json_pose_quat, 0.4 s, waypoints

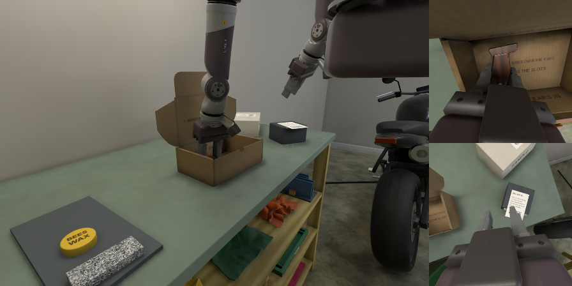R 364 -298 221, 52 -23 -83, -16 -97 17, 40. L 460 58 41, 20 -7 -98, -34 -94 0, 39. Base. Camera 38 517 285, 62 -72 -30, -76 -65 -2
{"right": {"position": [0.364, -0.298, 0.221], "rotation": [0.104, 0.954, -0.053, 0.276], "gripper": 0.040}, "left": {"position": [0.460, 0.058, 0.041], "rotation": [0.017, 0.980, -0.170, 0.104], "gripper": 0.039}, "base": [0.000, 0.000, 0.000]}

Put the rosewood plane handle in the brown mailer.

{"left": {"position": [0.460, 0.058, 0.021], "rotation": [0.013, 0.980, -0.171, 0.105], "gripper": 0.059}}
